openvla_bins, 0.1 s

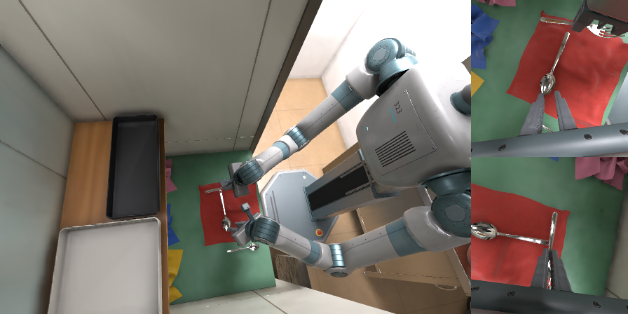R -39 133 1028, -36 31 88, -23 -94 24, 6. L -2 291 952, -38 24 89, 73 -52 45, 22. Base. Camera 1850, 12 -40 -91

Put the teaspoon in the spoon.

129 132 126 130 125 121 0 132 132 126 130 124 118 45 128 128 128
